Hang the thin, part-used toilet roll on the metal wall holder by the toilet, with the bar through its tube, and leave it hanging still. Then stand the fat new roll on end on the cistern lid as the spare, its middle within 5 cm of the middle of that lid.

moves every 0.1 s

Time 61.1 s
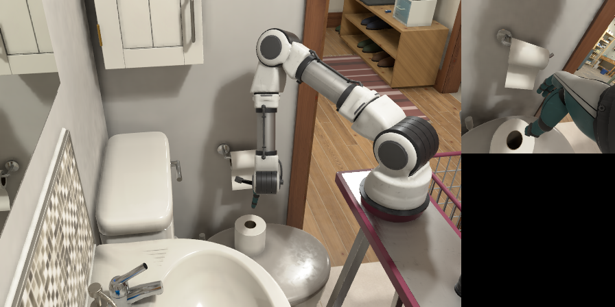C533 R523746554482596522533485593078t515500624i521593626m504593625r487594622e534616554

R510538500492506510500e510537524
R506531500493505508500e509530518
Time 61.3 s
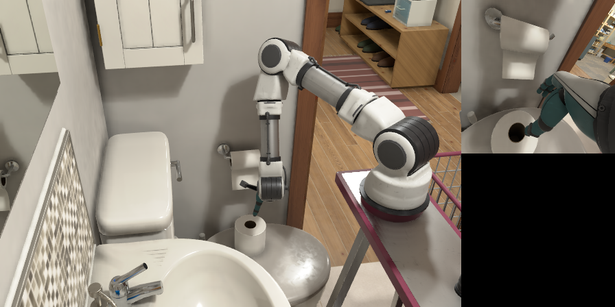C533 R525755554475595517539493592078t515500624i521593626m504593625r487594622e536624559

R503523500495504506500e507523513
R502513499498502503500e504515507
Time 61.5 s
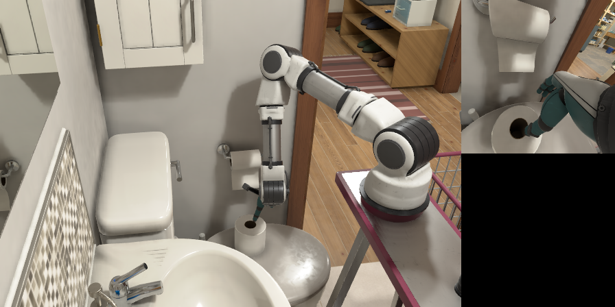C533 R525761554471595514542499591078t515500624i521593626m504593625r487594622e537629562

R501505499
hold
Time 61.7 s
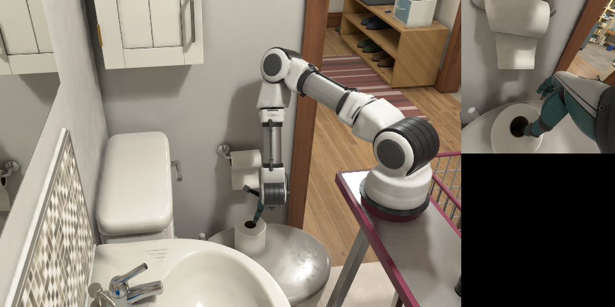C533 R525763554471595514542500591078t515500624i521593626m504593625r487594622e538631563

hold
R495505503t500503500i500499500m500498500r500499500
